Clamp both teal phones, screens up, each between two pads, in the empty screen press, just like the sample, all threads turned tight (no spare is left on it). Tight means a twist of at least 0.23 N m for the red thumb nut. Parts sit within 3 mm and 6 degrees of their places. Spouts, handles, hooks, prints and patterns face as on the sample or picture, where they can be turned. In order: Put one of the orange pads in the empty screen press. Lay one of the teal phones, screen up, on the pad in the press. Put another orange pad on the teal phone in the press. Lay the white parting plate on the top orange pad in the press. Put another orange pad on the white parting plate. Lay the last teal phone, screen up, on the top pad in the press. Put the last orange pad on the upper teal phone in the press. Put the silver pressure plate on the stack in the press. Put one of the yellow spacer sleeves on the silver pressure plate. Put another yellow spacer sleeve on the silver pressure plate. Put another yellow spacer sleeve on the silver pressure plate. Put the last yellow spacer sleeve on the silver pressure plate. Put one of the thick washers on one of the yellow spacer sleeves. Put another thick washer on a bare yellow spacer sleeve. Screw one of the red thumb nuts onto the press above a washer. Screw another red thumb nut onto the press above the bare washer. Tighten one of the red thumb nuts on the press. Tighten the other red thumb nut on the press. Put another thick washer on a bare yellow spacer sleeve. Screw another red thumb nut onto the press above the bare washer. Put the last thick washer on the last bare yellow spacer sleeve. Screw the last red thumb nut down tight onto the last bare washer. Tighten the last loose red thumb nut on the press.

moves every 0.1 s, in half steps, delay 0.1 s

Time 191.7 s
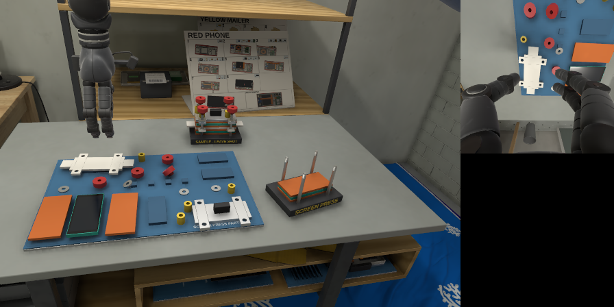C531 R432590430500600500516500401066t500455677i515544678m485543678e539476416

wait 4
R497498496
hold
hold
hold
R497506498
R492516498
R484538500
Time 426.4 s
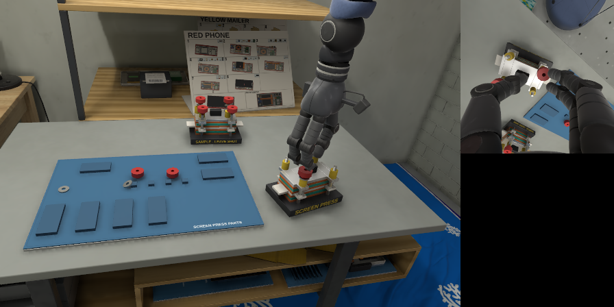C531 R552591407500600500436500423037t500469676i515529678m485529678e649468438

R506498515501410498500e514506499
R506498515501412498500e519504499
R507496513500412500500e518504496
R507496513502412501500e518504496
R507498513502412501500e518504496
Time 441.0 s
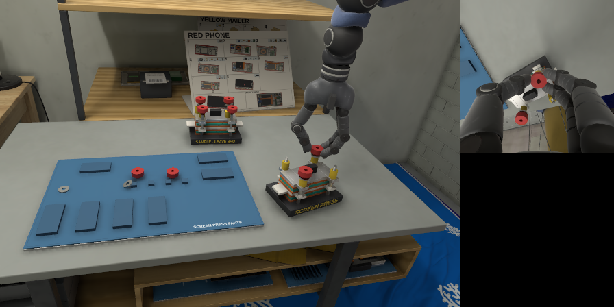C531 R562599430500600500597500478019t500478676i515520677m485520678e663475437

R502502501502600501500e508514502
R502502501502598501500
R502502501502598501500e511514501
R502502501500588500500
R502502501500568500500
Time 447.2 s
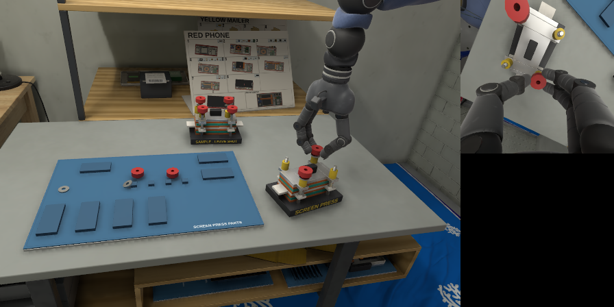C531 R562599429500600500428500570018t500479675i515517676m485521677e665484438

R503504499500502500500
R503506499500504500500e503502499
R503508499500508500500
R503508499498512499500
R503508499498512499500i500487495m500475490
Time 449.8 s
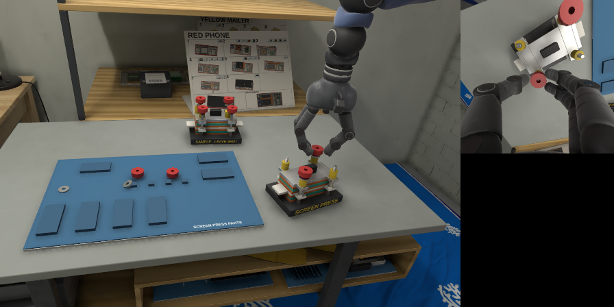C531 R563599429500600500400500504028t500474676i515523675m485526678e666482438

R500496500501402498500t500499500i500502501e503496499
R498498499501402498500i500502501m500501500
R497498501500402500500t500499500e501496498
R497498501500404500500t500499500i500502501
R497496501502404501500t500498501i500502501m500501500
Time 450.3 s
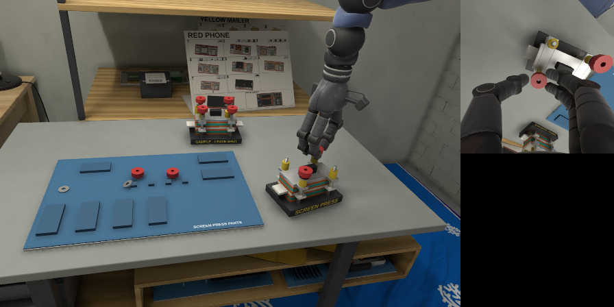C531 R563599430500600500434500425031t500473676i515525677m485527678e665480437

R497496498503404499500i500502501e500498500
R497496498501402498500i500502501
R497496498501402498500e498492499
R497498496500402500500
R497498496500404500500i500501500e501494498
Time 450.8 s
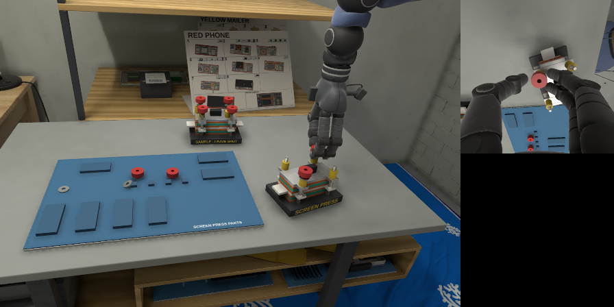C531 R562599430500600500516500401034t500471677i515527678m485528678e664479437

R497498496500424500500
R497496496502450501500
R499496497502474501500
hold
hold
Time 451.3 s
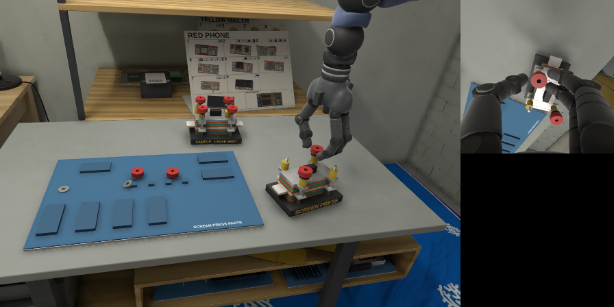C531 R562599430499600500562501421035t500471677i515528678m485528678e664477437

R499498497
Rt500504500i500497500m500497500
Rt500505500i500495500m500495500
Rt500505500m500495500
Rt500505500i500495500m500495500
R499496497t500505500i500495500m500499500
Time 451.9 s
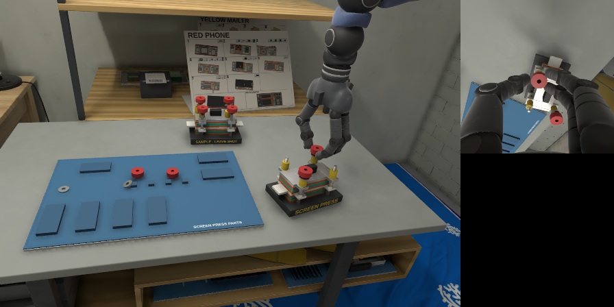C531 R562599430499600500562501421025t500476677i515524678m485524678e664477437

Rt500505500i500495500
R499496497500502500500t500504499i500497499m500496499
R499496497500508500500t500514494i500490496m500487496
R499498497500512500500t500520491i500484494m500482494
R500498496500516500500i500485494m500484494
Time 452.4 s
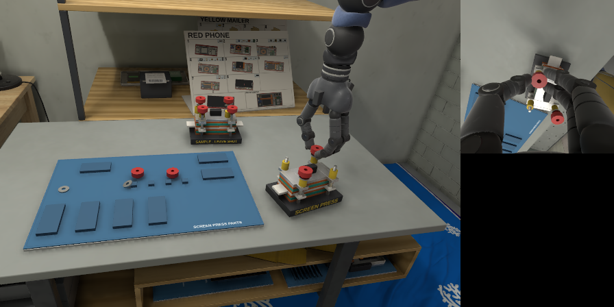C531 R562599430499600500559500419019t500480676i515521678m485522678e664478437

R500500496500516500500t500521491i500483494m500483494
R500502496500516500500t500524489i500482493m500481493
R500502496500516500500t500526487i500480492m500479492e500502500
R499502497500512500500t500527487i500479492m500478492
hold
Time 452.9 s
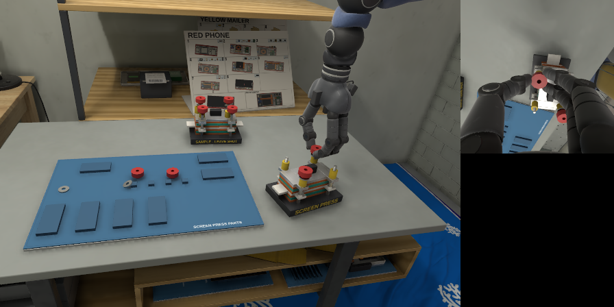C531 R562599430500600500548500412017t500480676i515519677m485521678e664478437

R500502496500504500500
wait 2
R500502496500508500500
R500504496500514500500
R500504496500526500500
R500504496500536500500
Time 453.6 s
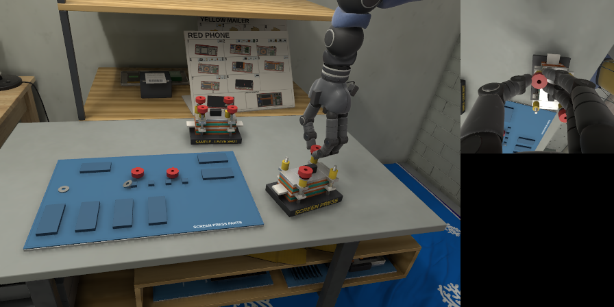C531 R562599430500600500544500410017t500480676i515519677m485521678e664478437

R500504496500540500500
R499498497500490500500t500528486i500482493m500477491
hold
R496498495
hold
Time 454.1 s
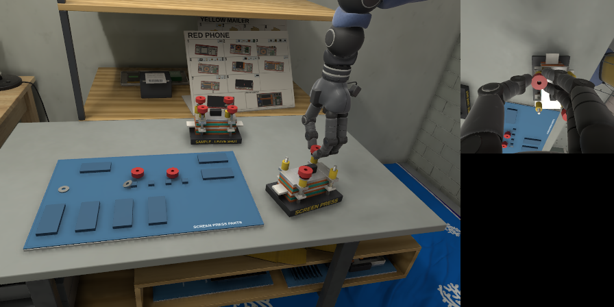C531 R563599430500600499538499408018t500480676i515518677m485522678e664479437

hold
R497500496
R497502496502504501500e498500499
R497502496502508501500
R497504496500512500500
R497504496500512500500
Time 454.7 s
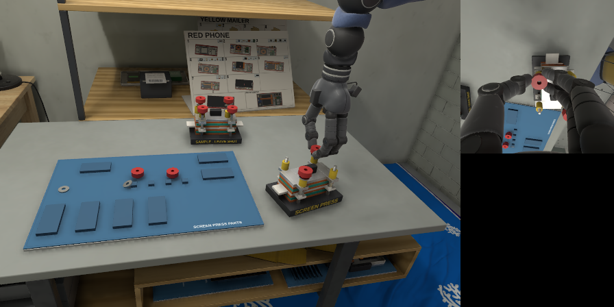C531 R563599430500600500535500406018t500480676i515518677m485522678e664478437

R497504496502512501500
R497504496502514501500
R496504495500514500500i500484493m500475490
R496504495
hold
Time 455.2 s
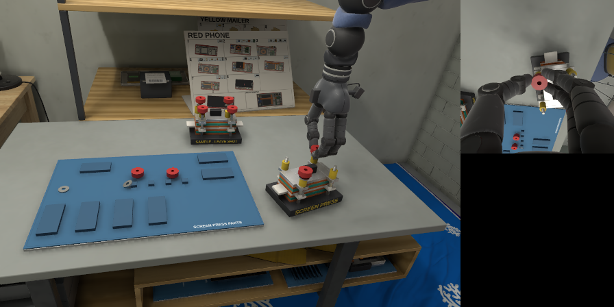C531 R563599430500600499525499403017t500480676i515517677m485523678e665479437

hold
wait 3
R496504495503508499500
R496504495503516499500
R496504495500526500500
R496504495500536500500i500486495m500474490
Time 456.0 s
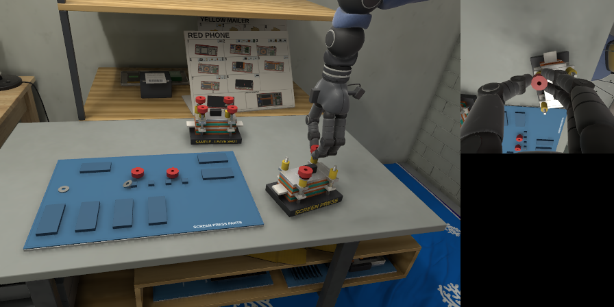C531 R563599430500600500520500402017t500480676i515516676m485523678e664479437

R495504497502540501500e502506501
R493504496502540501500t500527487i500489496m500472489
R492502498502540501500i500486494m500474491
R492502498502538501500
R498498499500488500500
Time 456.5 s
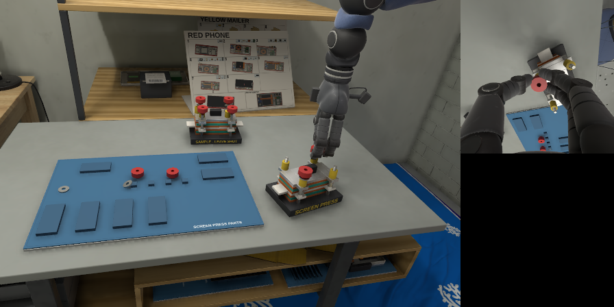C531 R564600430500600499489499401015t500481675i515511675m485525678e666480437

hold
R497498498
hold
hold
R496500495
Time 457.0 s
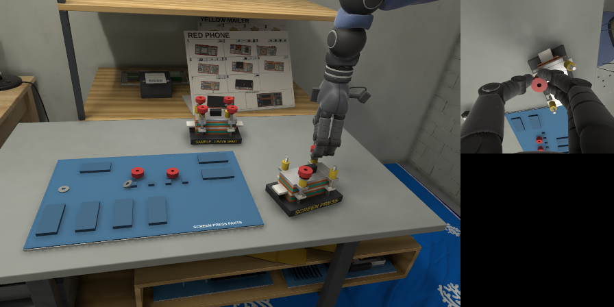C531 R564600430500600499495499400013t500482675i515510674m485525678e666481437

R496500495503504499500
R496502495501508498500e496502503
R497504496500512500500
R497504498500514500500
R497504496502514501500
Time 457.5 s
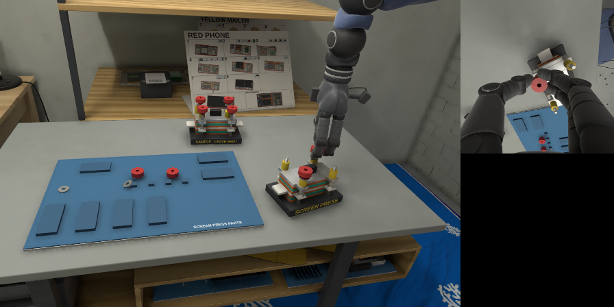C531 R564600430500600499490499400013t500482675i515509674m485526678e666481437

R497504496501514498500i500491496
R497504496501514498500
Re497500501
R497504498500506500500
hold
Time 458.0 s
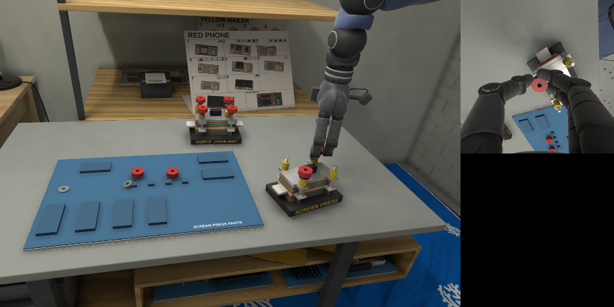C531 R564600430500600499482499402013t500482675i515508674m485526678e666481437

hold
Ri500493497m500471490
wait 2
R495502497t500513495i500496499m500485496
R495500497t500499500i500499500m500499500
Rt500499500i500501500m500501500
R495498497503502499500t500498500i500503500m500502500
R497494498503492499500t500497500i500505500m500503500
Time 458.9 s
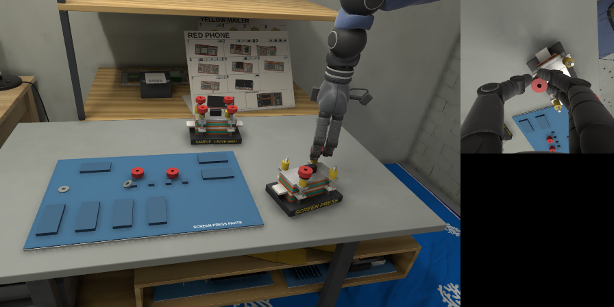C531 R564600430500600499481499402017t500479676i515508674m485528679e666481437

R495488497500480500500t500492500i500515502m500507500
R495474497500456500500t500491500i500521503m500505499
R496462495500436500500i500523504m500501499e504480493
R496460491501422498500t500497501i500514503m500497500e504474493
R495466488501414498500i500503502m500496500e498478495
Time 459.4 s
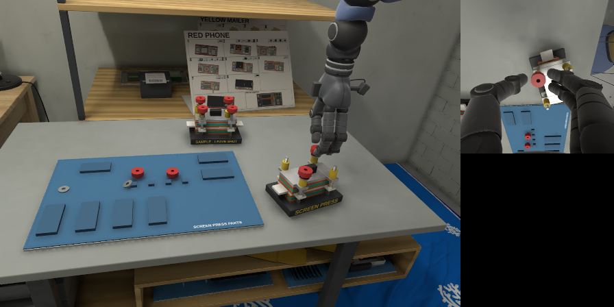C531 R564595430500600499518499402040t500470676i515531677m485533678e666478436

R493480480501412498500i500497500e492486498
R488488473501412498500i500496500e486488501
R485494469500412500500e481490501
R484496471500412500500e483492502
R486498472500412500500e483494502
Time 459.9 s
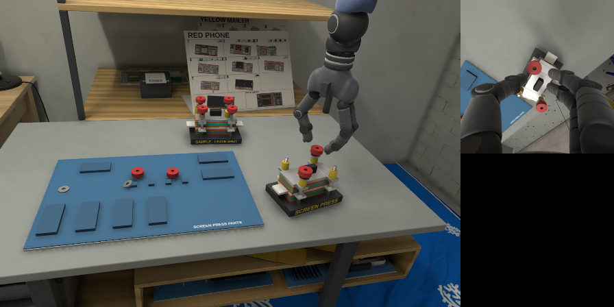C531 R561591425501600500583499444038t500469677i515530678m485530678e663473436

R487500470500412500500e485496503
R486498472500412500500e487496502
R486498472500412500500e486496501
R486498472500412500500e486494501
R486498472500412500500e483496502
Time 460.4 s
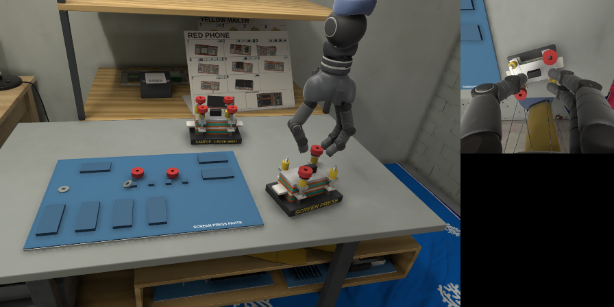C531 R557591418501600501598499521038t500469677i515529678m485530678e657469436

R484498471500412500500e485496503
R485498469500412500500e483496502
R485496469500412500500e481496501
R484496468500412500500e483494502
R484498468498416499500e478494502
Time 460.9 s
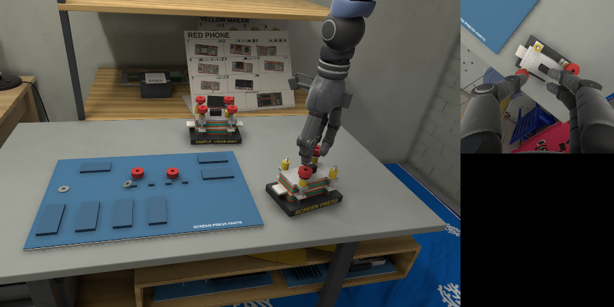C531 R554591411500600501552499585038t500469677i515529678m485530678e651466437

R484498468498422499500e478494502
R485498469500434500500
R488498473500448500500
R490498481500466500500
R493498487500480500500
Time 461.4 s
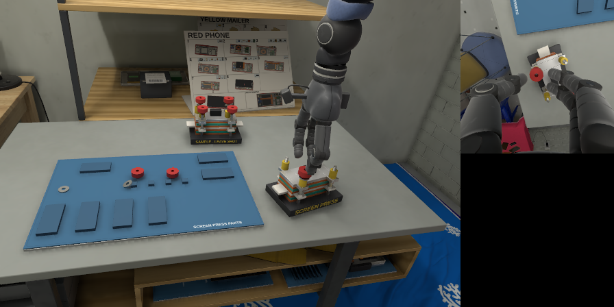C531 R550591404500600501495499600038t500469677i515529678m485530678e644464437

hold
R498496495500496500500
hold
hold
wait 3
R503506499
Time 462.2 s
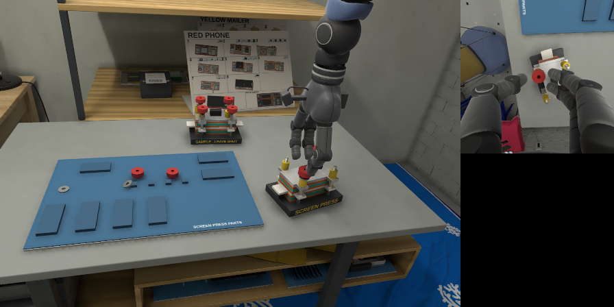C531 R549591403500600500488500599038t500469677i515529678m485530678e642464437

R504514500
R504524500
R501528498e498518508
R499522497
R499512497
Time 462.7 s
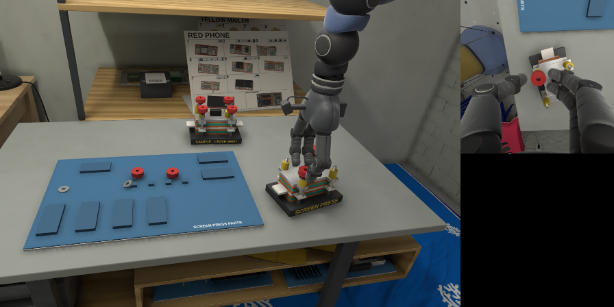C531 R550597403500600500488500599038t500469677i515529678m485530678e642466439

R501504498
hold
hold
hold
Rt500505500i500496500m500496500
R499498497500502500500i500495500m500495500
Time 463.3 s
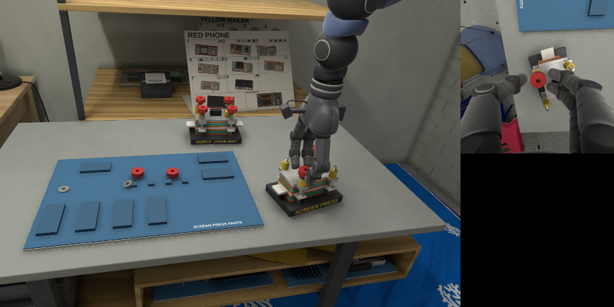C531 R550598403500600500488500599038t500469677i515529678m485530678e641467439

Rt500505500i500495500m500495500
R500496496500502500500t500505500i500495500m500495500
R500496496500504500500t500505500i500495500m500495500
R499496497500506500500t500506500i500495500m500495500
R499498497500516500500t500500499i500499500m500495500
